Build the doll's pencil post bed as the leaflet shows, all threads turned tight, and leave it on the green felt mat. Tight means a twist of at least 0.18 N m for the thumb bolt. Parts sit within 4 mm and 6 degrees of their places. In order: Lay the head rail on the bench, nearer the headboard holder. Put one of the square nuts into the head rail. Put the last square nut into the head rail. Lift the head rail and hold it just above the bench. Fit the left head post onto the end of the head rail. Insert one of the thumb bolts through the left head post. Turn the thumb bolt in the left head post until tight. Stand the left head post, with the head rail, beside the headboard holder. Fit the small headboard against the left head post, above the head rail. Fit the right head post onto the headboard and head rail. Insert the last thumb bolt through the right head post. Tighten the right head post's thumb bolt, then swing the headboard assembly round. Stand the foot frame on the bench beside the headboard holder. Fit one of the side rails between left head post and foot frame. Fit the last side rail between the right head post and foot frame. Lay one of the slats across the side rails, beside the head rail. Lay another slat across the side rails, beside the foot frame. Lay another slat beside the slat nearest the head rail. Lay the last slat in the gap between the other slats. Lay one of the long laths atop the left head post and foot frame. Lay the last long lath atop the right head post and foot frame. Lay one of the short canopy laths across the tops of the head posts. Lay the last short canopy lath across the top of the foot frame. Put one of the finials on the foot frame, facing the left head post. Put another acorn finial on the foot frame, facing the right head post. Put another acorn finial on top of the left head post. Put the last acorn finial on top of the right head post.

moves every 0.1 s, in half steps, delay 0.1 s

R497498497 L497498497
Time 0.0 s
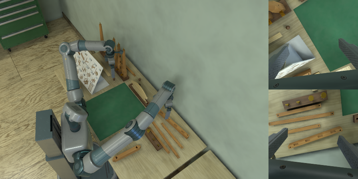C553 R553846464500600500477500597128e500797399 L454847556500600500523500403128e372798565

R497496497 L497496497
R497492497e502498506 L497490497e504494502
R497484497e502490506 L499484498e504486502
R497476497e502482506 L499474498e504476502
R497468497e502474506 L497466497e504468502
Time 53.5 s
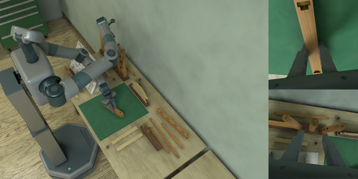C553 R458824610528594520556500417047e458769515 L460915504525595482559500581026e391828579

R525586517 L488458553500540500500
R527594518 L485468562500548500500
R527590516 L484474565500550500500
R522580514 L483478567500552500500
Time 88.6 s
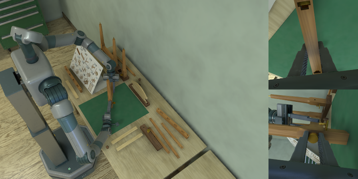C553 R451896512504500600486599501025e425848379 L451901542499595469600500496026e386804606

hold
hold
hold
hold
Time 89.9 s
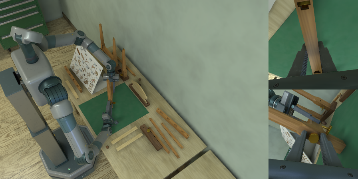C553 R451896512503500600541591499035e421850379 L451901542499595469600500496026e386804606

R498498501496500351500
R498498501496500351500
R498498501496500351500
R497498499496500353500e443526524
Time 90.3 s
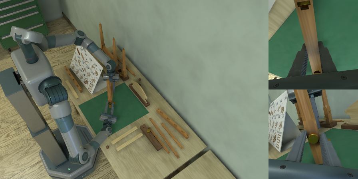C553 R451896512503500600595530497035e411854381 L451901542499595469600500496026e386804606

R497500499496500377500
R498500501497500423500
R498498501500500487465
R498498501503500558500
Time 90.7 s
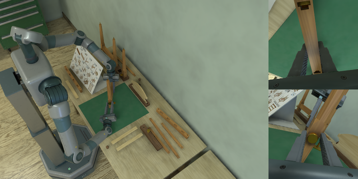C553 R451896512503500600592461497035e403857384 L451901542499595469600500496026e386804606

R498498501503500609500
R498498501504500636500
R497498499505500644500e565472480
R497498499504500649500
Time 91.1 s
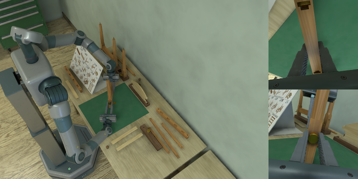C553 R451896513503500600600504497025e407856383 L451901542499595469600500496026e386804606

R497498499504500649500
R497498499504500649500
R497498499506500646500
R497498499506500648500
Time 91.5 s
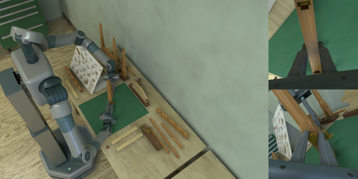C553 R451896512504500600564577498025e417851380 L451901542499595469600500496026e386804606

R498498501506500648500
R498498501506500648500
R498498501503498621500
R497498499501498578500
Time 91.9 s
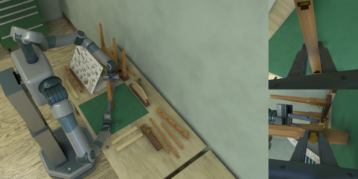C553 R451896512504500600486599501025e426847379 L451901542499595469600500496026e386804606

R497498499499498511510
R496498499497500442500e485508501
R496498501497500391500
R496498501496500364500
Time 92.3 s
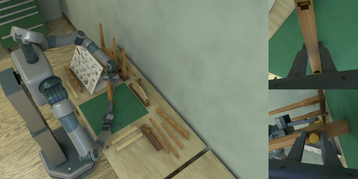C553 R451896512503500600465594501035e429846379 L452901542499595469600500496026e386804606

R498498501495500356500
R497498499496500351500
R497498499496500351500
R498498501496500351500e445526512
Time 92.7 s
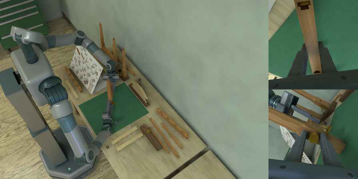C553 R451896512503500600541591499035e421850379 L451901542499595469600500496026e386804606

R498500501496500351500
R498500501496500351500
R498498501496500351500
R497498499494502352500e441526524
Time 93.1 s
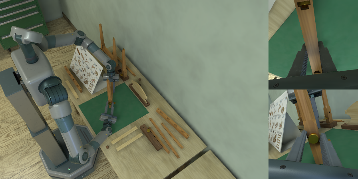C553 R451896513503500600595530497035e411854381 L451901542499595469600500496026e386804606

R497498499496502377500
R497500499497500423500
R498498501501500489465
R498498501503500558500
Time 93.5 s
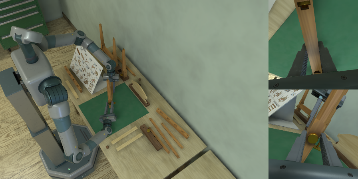C553 R450896512503500600592461497035e402857385 L451901542499595469600500496026e386804606

R498498501503500609500
R498498501504500636500
R498498501505500644500e567474479
R498498501506500646500
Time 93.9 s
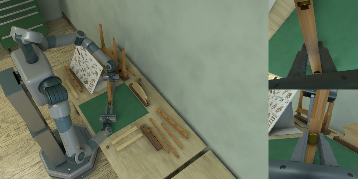C553 R451896513503500600600504497025e407855383 L451901542499595469600500496026e386804606

R498498501506500648500
R498498501504500649500
R497498499504500649500
R497498499504500649500
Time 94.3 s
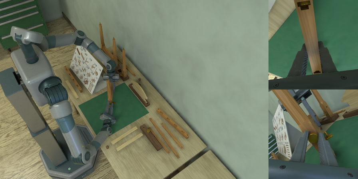C553 R451896513504500600564577498025e417851380 L451901542499595469600500496026e386804606

R496498499506500648500
R496498501506500648500
R498498501505498621500
R498498501503498577500
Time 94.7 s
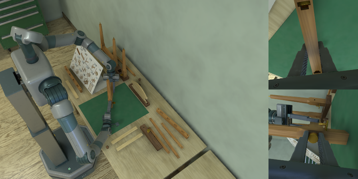C553 R451896512504500600486599501025e426847379 L451901542499595469600500496026e386804606

hold
hold
hold
hold
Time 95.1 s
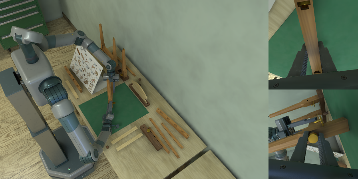C553 R451896513504500600454589502025e430846379 L451901542499595469600500496026e386804606

R496498501499500454510e490504501
R496498501496500408500
R496498501496500370500
R497498499495500356500
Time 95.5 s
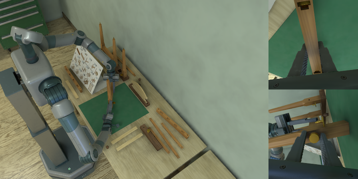C553 R451896513503500600472596501035e428846379 L451901542499595469600500496026e386804606

R497498499496500351500
R497498499496500351500
R498500501494500352500
R498500501494502352500e445526512
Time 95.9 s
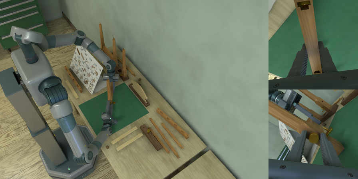C553 R450896513503500600551586499035e419850380 L451901542499595469600500496026e386804606

R498498501496500351500
R498498501496500351500
R497498499496500351500
R498498501495500360500
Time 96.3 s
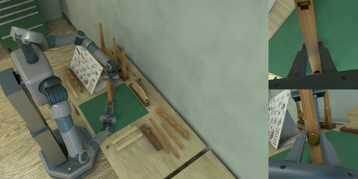C553 R451896513503500600598520497035e410854382 L451901542499595469600500496026e386804606

R497500499497500399500
R498498501498500452465
R497500499500500525500
R498498501504500585500
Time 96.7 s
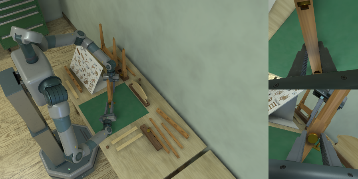C553 R450896513503500600591459497025e402858385 L451901542499595469600500496026e386804606

R498498501505500625500e559476480
R498498501504500642500
R497498499504500647500
R497498499504500649500
